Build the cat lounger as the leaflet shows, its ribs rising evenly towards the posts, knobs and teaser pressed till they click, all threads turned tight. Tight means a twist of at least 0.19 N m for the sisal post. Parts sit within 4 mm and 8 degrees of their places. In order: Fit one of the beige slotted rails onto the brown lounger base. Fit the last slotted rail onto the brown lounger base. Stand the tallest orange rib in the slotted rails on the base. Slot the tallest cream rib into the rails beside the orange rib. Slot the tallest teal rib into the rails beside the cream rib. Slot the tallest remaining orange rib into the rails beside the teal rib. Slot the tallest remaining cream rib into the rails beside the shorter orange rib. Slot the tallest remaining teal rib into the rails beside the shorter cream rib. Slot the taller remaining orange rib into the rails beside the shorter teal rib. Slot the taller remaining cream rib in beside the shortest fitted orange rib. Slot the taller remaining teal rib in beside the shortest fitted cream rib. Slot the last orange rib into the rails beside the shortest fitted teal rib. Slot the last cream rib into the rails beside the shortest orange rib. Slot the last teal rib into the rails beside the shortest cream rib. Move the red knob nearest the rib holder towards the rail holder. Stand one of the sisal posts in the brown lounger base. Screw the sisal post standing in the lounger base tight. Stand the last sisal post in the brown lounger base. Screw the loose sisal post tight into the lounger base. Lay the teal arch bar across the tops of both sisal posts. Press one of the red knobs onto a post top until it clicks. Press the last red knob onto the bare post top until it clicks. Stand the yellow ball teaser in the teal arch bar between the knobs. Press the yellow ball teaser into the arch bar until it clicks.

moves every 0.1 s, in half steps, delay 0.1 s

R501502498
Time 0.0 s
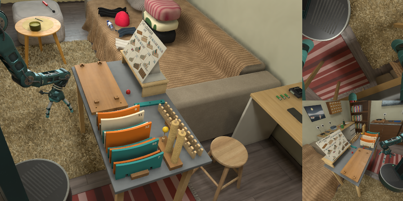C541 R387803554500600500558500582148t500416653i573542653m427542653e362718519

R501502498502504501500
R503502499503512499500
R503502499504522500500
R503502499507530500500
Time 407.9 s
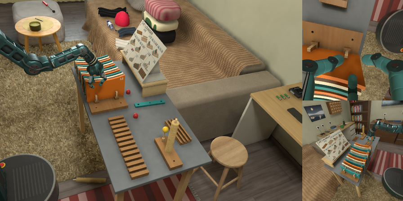C541 R444755566499600500401499485038t500474652i524514652m476514652e372706529

R501504498502540501500t500503499i496498499m504498499
R500504500501580503500t500508497i490494496m510494496
R500504500499600502500t500501500i499499500m502499500
R503502499497608501500t500497501m498501501
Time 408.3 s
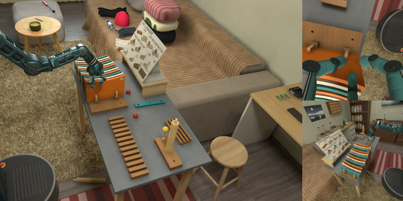C541 R444756566498600501400498500025t500479651i518510651m482511651e372705530

R504502500498610499500i504502502
R504500500498610499500t500498501
R503502499497608501500
R503500499497594501500
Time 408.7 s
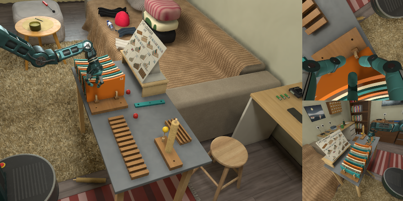C541 R444756566499600501429499570029t500477652i519511652m480511652e379696538

R503500499499576502500
R502502497500544500500
R502502497
hold
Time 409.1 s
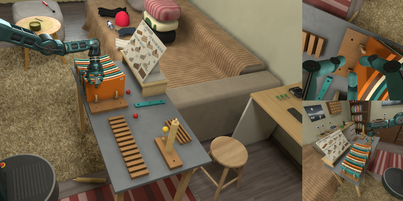C541 R444755566500600501475499597029t500477653i519511652m480512652e388683545

hold
Rt500497500i503502501m497502501
Rt500492500i508505501m493504501
Rt500492500m493504500
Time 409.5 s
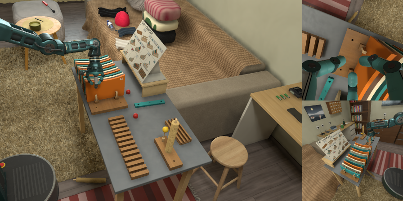C541 R444755566500600500476500597030t500476653i520512652m479512652e388683545

R503502499500494500500m495503500
R501502498500472500500
R501504498500444500500
R498506499502418501500
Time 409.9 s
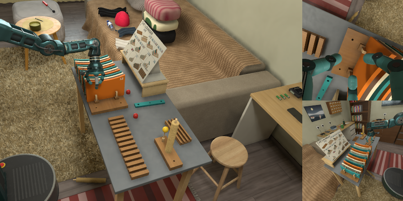C541 R445755566500600500468500595046t500468653i527516653m473516653e387685544

R501502498502402501500
R501502498501394498500
R502502497501390498500t500503500i496498500m503498500
R500504496501390498500t500506500i494497500m505497500
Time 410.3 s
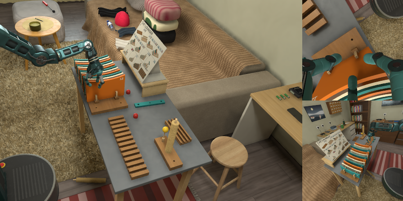C541 R444755566499600501417499556047t500468653i528516653m472516653e377699537

R502504497501392498500
R502504497501406498500t500506500i495497500m505497500
R504502498501430498500t500503499i495497498m504498499
R502502497502484501500t500509497i488493495m511494496
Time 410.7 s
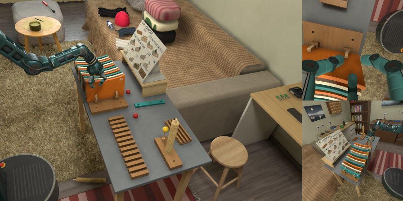C541 R444755566499600500401499485034t500475653i522513653m477513653e372706529

R501504498502538501500t500501500i500500499m501499500
R500504500499580502500i503502501
R502504501499600502500
R503502499497610501500
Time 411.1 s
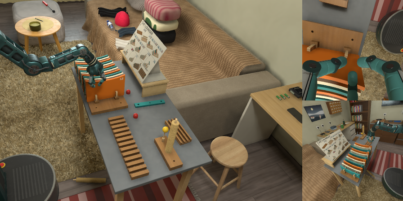C541 R444756566499600501400499500025t500478652i518510651m482510652e372705530

R503502499497610501500
R503500499498610499500
R503500499498608499500
R504500498497594501500
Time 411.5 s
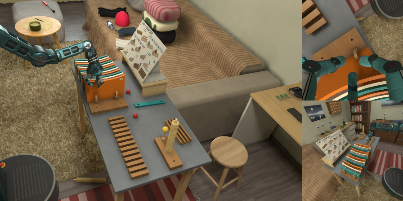C541 R444756566499600501429499570029t500477652i520511652m480511652e379696539

R503500499499576502500
R501502498500544500500
R501502498500516500500
hold
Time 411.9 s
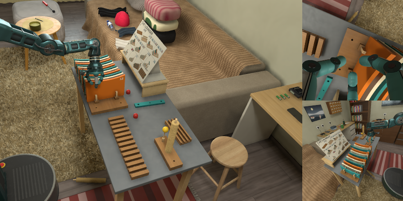C541 R444755566500600501475499597029t500477652i520511652m480511652e388683545

hold
Rt500497500i503502500m497502500
R503504499500498500500t500491500i507504500m492504500
Rt500491500i508504500m492504500
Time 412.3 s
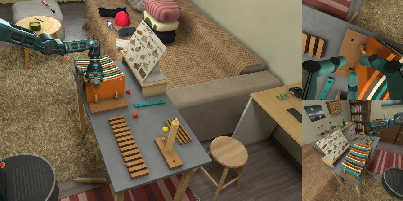C541 R444755566500600500476500597030t500476652i520512652m480512652e388683545

R503504499500494500500
R503502499502472501500
R501502498502446501500
R499504497500420500500
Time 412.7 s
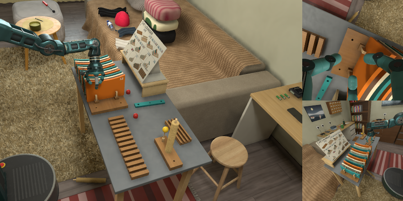C541 R444755566499600501468499595047t500468652i528516652m472516652e387685544

R501504498501402498500
R501504498501392498500
R500502496501390498500t500503500i498499500m502499500
R502502497501390498500t500505500i496498500m504498500
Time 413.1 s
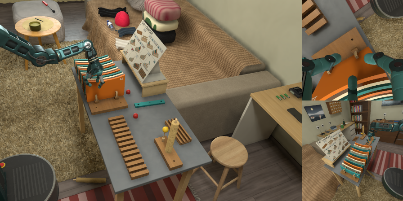C541 R444756566499600501417499556048t500468652i528516652m472516652e377699537

R502504497501392498500t500505500m504498500
R502504497501406498500t500505500i496498500m504498500
R502502497501430498500t500505500i496498500m504498500
R504502498502484501500i496498500m504498500
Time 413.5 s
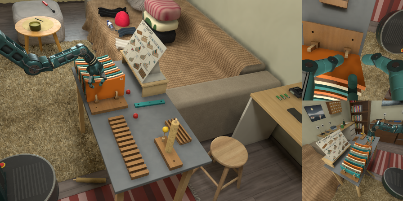C541 R444756566499600500401499485038t500473652i524514652m476514652e371706529

R501504498501538503500t500502499i498499499m503498499
R500504500499580502500t500507497i491495496m509495496
R502502501499602502500t500501500i499499500m501499500
R503502499498610499500t500504499i495497499m505497498
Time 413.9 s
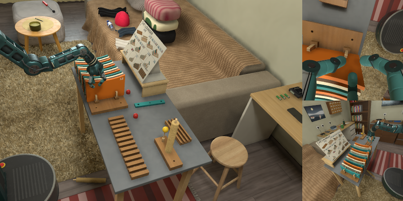C541 R444756566499600501400499500027t500479651i519511651m481511651e372705530

R503502499498610499500t500496502i503502502m496502502
R503502499497610501500
R503500499499606502500
R503500499499594502500
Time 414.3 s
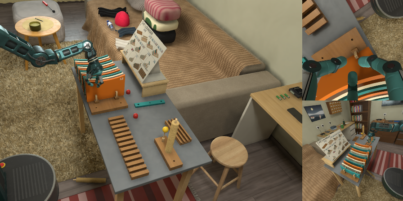C541 R444756566499600501429499570027t500478652i519511652m481511652e379696539

R504502498497576501500
R504502498498544499500
R501502498500516500500
hold
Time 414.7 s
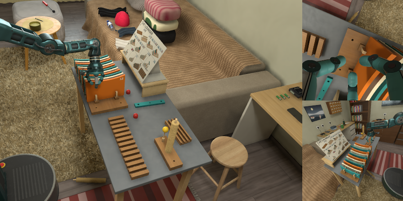C541 R445755566500600500475500597030t500477653i520512652m480512652e388683545

hold
Rt500497500i503502500m497501500
R503504499500498500500t500491500i508504500m493504500
Rm493504500
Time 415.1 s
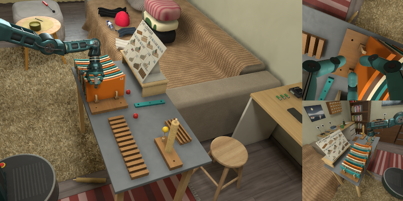C541 R444755566499600500476500597031t500476653i521512652m479512652e389683545

R501502498500494500500
R501502498500472500500
R501502498502446501500
R501504498502418501500
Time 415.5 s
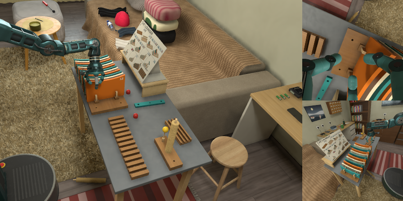C541 R444755566500600500468500595047t500468653i527516652m473516652e387686544

R501504498501400498500
R501504498501392498500
R502502497501392498500t500503500i498499500m502499500
R502502497501392498500t500505500i497498500m504498500
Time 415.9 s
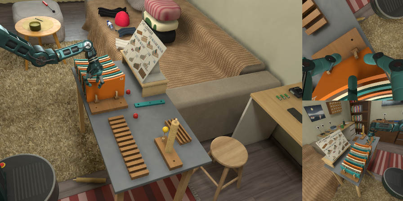C541 R444756566499600500417499555047t500468653i528516652m472516652e377699537

R502504497501394498500t500505500
R502504497501406498500t500505500i497498500m504498500
R502502497501428498500t500504500i497498500m504498500
R501502498502484501500t500503500i497498500m504498500
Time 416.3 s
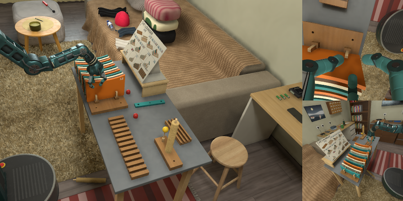C541 R444755566499600500401499485038t500474653i525514652m476514652e372706529

R501504498501540503500i497498500
R501504498499580502500t500504498i496498498m505497498
R502502501500600500500t500501500i499500500m501500500
R502502501498608499500t500499500i499500501
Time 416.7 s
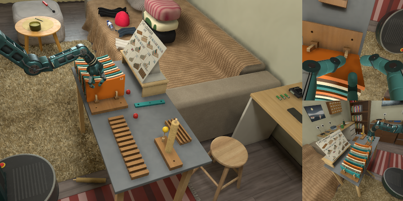C541 R444756566499600501400499500029t500477652i521512652m480511652e372705530

R503502499497610501500
R504502498497610501500
R503502499499608502500
R503502499499594502500
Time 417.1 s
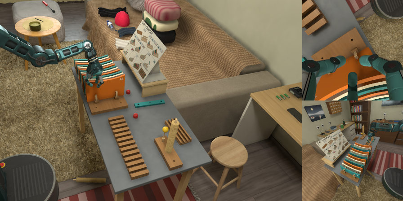C541 R444756566499600501429499570030t500476652i520512653m480511652e379696539

R503500499498576499500
R504500498498544499500
hold
hold
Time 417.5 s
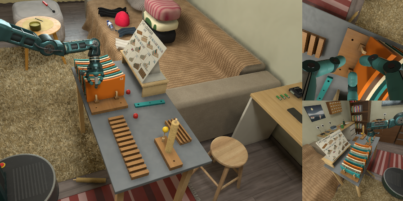C541 R444755566500600500475500597030t500476652i520512653m480511652e388683545

hold
Rt500497500i503502500m497502500
Rt500492500i508504500m492505500
Rt500492500
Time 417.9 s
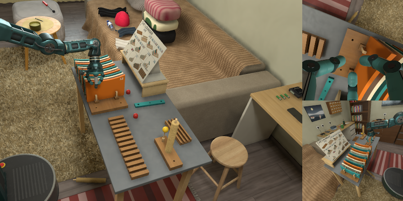C541 R444755566500600500476500597031t500476652i521512653m480512652e389683545

R501504498500494500500
R501502498502472501500
R500502500502444501500
R500504500500418500500
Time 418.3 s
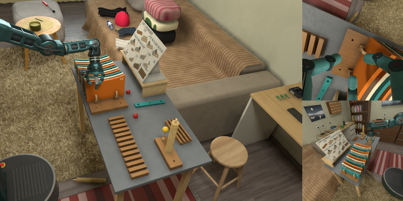C541 R444755566499600500468499595047t500468652i527516653m473516652e387685544

R501504498501402498500
R502504497501394498500
R502502497501390498500t500502500i497498500m502499500
R502502497501390498500t500504500i495497500m504498500
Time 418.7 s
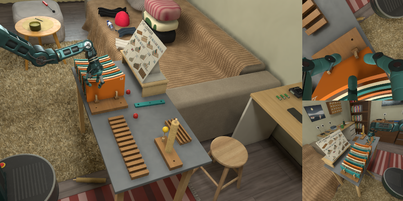C541 R444755566499600500417499556047t500468652i528516653m472516652e377699537

R502504497501394498500t500504500
R502504497501406498500t500504500i495497500m504498500
R501502498502428501500t500504500m504498500
R502502497502484501500t500504500m504498500
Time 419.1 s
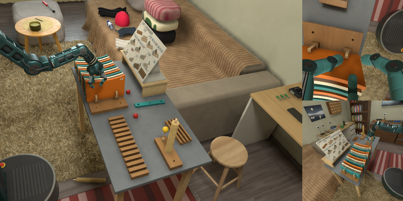C541 R444755566500600500401500485038t500472652i523513653m476514652e371706529

R502504497500540500500t500505498i492496497m507496497
R500504500499580502500t500501500i499500500m501499500
R502502501499600502500t500504499i494497498m505497498
R503502499498608499500t500509497i489494495m510494495
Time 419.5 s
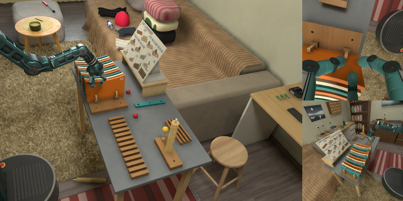C541 R444756566499600501400499500026t500477651i517510651m482511651e372705530

R503502499498610499500t500499501i503502501m498501501
R503502499497610501500t500496502
R503502499499608502500
R503500499499594502500
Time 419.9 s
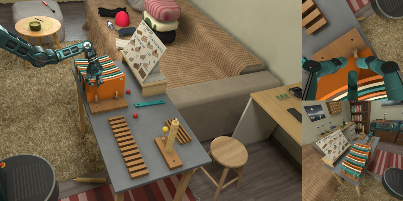C541 R444756566499600501429499570024t500478652i517510651m483510651e379696539

R503500499500576500500
R503500499498544499500
hold
R501502498499502502500
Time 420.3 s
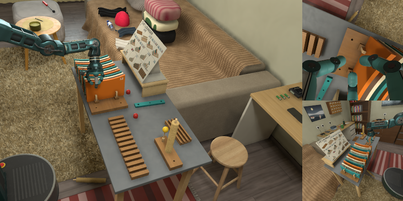C541 R444755566500600501475499597030t500477652i520512652m480512652e388684545

hold
hold
Rt500497500i503501500m497502500
R503504499500498500500t500491500i507504500m493504500
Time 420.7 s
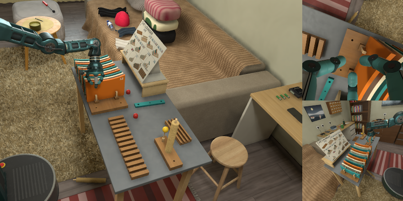C541 R444755566499600500476500597030t500477652i520512652m480512652e389682545

Ri507504500m493504500
R501504498500494500500
R501502498502472501500
R501504498502446501500
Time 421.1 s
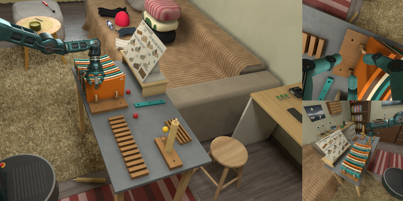C541 R444755566499600500474500597046t500468652i527515653m473515652e389683545

R501504498503418499500
R501504498501400498500
R502502497501392498500
R502502497501392498500t500503500i497498500m502499500
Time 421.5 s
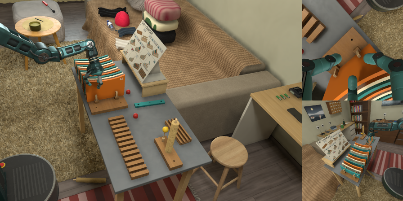C541 R444756566499600501429499570047t500468652i528516653m472516652e379696539

R502502497501392498500t500505500i495497500m504498500
R501504498501394498500t500505500
R502502497501406498500t500505500i495497500m504498500
R502502497501428498500t500504500m504498500
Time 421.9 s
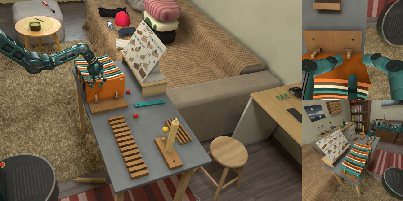C541 R444755566499600500400499501039t500472652i524514653m475514652e372705530

R502502497502484501500t500501500i499499500m501500500
R501504498501540503500t500505498i493496497m506496498
R500504500499580502500t500501500i499500500m501499500
R502504501498600499500t500503499i496498499m504498499
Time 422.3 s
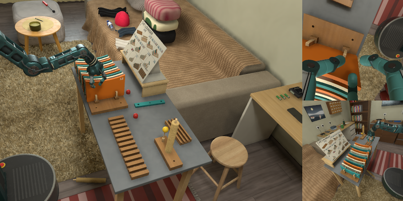C541 R444755566499600501401499485031t500476652i520511652m479512652e372706528

R503502499498608499500t500506498i492496497m508496497
R503502499500610500500t500499501i502501501m499500501
R503502499499610502500
R503502499497608501500
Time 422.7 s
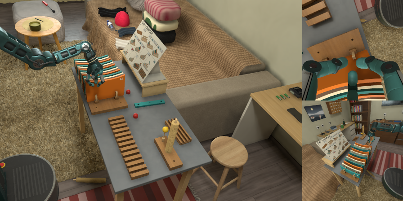C541 R444756566499600501417499555019t500481651i514508650m484509650e376699536

R503500499497594501500
R503500499499574502500
R504500498500544500500
R502502497500518500500
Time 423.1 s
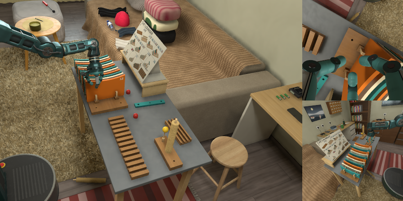C541 R444756566499600500468499595029t500477653i520511653m480512652e387685544

hold
hold
R503502499500498500500t500497500i502501500m498501500
Rt500492500i507504500m493504500
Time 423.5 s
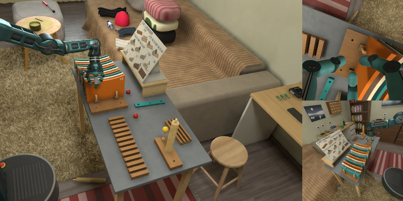C541 R444755566499600500476499597029t500477653i520511653m480512652e389683545

R502504501500498500500t500491500i508504500m492504500
R501504498500494500500t500494500
R501502498500472500500
R503502499502446501500
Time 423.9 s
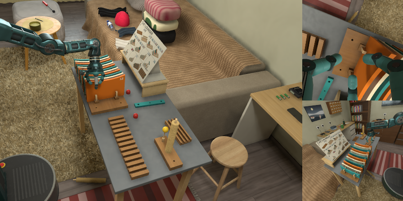C541 R444756566500600500474500597046t500468653i527515653m473516653e388684545

R500504500502418501500
R501504498501400498500
R500504496501392498500
R502502497501392498500t500503500i497498500m503498500
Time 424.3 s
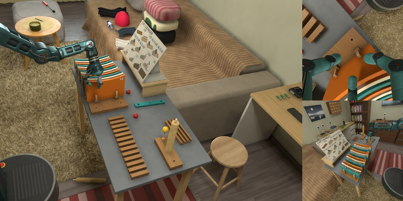C541 R444756566499600501429499570048t500468653i528516653m472516653e379696539

R502502497501392498500t500506500i495497500m505497500
R502502497501394498500
R502502497501406498500t500506500i495497500m505497500
R503502499501428498500t500503499i497498499m503498499
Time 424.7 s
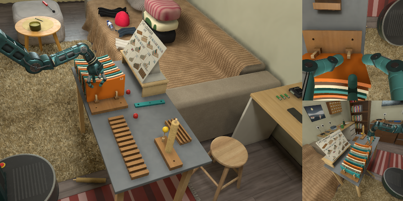C541 R444755566499600500400499501038t500473653i524514653m476514653e372705530

R501504498500482500500t500510496i488493495m512493495
R502504497501538503500t500502499i497498499m503499499
R501504498501582503500t500506498i492495497m508495497
R502502501500602500500t500496502i505503502m496502502
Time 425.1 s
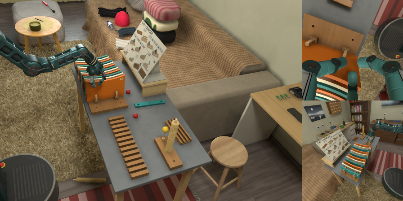C541 R444755566499600500401499484021t500480650i516509650m484509650e372706528

R502502501498608499500
R503502499497608501500m495503503
R504502498497610501500i502501501
R503502499497608501500
